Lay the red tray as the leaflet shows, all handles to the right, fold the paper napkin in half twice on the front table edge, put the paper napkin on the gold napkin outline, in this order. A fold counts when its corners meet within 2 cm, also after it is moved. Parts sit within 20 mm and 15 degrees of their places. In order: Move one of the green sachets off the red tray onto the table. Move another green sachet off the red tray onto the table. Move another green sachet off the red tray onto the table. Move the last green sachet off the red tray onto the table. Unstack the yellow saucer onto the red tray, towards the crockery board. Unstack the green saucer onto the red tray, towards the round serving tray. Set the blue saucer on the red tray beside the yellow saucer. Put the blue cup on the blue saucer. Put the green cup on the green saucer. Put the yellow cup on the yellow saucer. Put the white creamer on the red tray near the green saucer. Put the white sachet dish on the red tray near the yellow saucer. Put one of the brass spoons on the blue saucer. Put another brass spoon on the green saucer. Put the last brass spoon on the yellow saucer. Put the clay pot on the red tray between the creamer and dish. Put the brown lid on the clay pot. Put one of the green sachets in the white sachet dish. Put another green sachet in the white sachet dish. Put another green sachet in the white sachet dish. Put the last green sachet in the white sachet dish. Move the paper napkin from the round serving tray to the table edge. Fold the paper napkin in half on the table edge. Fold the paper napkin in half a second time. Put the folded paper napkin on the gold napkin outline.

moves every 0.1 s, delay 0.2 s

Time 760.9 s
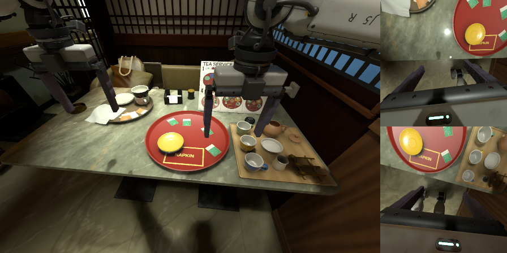C541 R528567320500600500600500502128e596511290 L424561341500600500600500502128e390506276

hold
B505500502
B518500506
B531500509
B536500510
B530500509
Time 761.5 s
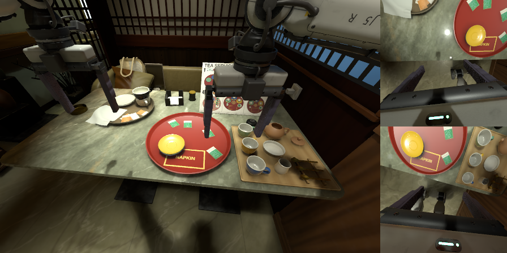C541 R528566320500600500600500502128e596511291 L424561341500600500600500502128e390506276

B516500505
B511500501
B520500500
B536500500
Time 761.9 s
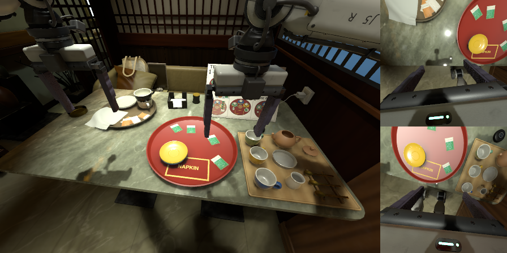C541 R528566320500600500600500502128e596511291 L424561341500600500600500502128e390506276

B547500500
B549501501
B542501501
B530500500
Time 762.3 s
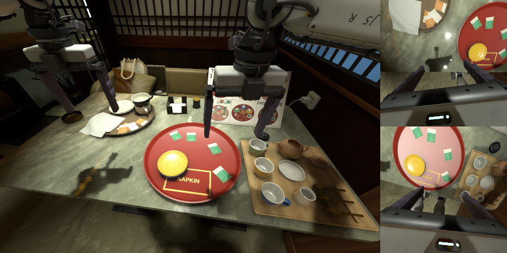C542 R528567320500600500600500502128e596511290 L424561341500600500600500502128e390506275

B514499499
B510500493
B520500482
B532499473
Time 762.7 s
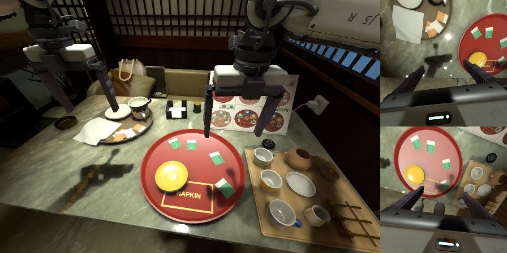C541 R528566320500600500600500502128e596511291 L424561341500600500600500502128e390506276

L501503505 B535499472
B525500480
L499498497
hold
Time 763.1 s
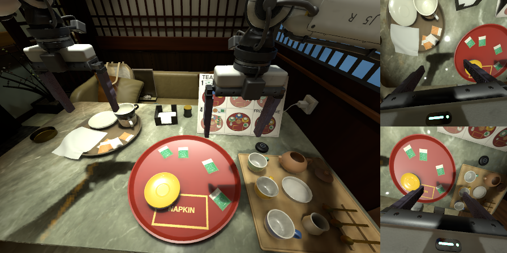C542 R528567320500600500600500502128e596511289 L424561341500600499600500502128e390506275

hold
hold
hold
hold
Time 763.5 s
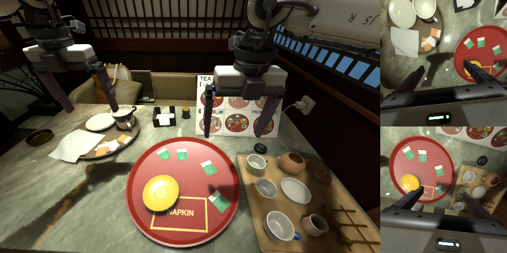C541 R528567320500600500600500502128e596511290 L424561341500600500600500502128e390506275

R513500495 L516500503500497500460
R529500490 L534500507500494500460
R543500485 L550500510500492500460
R550500482 L558500511500490500460
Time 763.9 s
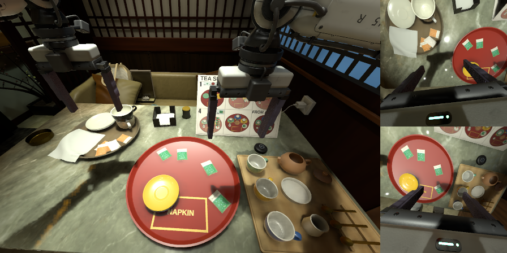C541 R534567318500600500600500502128e602512287 L432561343500600500600500507116e394505279

R553500481e541510464 L561500512500490500469e544492522
R554500481 L560501513500490500500e547493520
R555500480 L553508511501489500500
R554500481 L543519509501489500500
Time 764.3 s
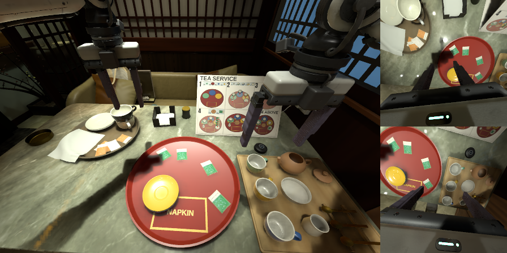C541 R557567310500600500600500502128e620517272 L457561348500600499598500522063e413502289

R553500481 L524538506501490499500
R552501481 L507555502500490499500
R543510484 L499562500500489499500
R532523489 L499563500501489499500e494522507
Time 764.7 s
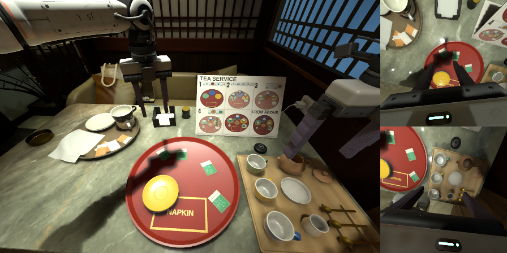C541 R581567301499600500600501502128e632526253 L470577351500600499593500537063e420509294

R518539494 L500563500501490500500e498523507
R505550499 L500561501500490500500e501525507
R500548501 L500555501500491499500
R500540500 L499546500500492500500
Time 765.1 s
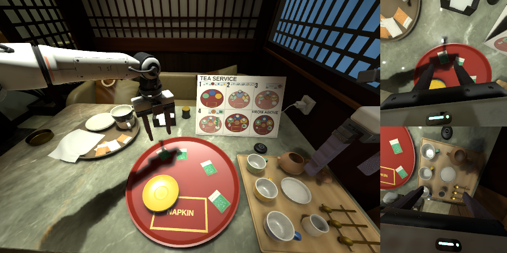C541 R590583298500600500600500502128e636533242 L470605351500600500585500552063e420519298

R500530500 L500534500501494500500
R500520500 L500523500501496500500
R500510500 L500512500
L500504500
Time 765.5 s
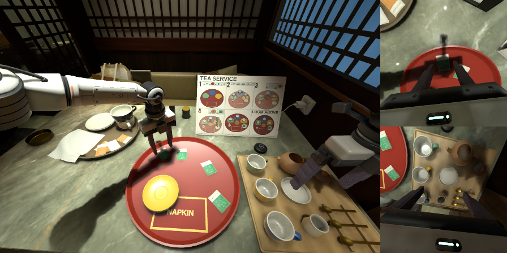C541 R590597298500600500600500502128e637536240 L469621350500600500580500560063e421527299

R500500500
hold
hold
L499506501
L499512501500501500500
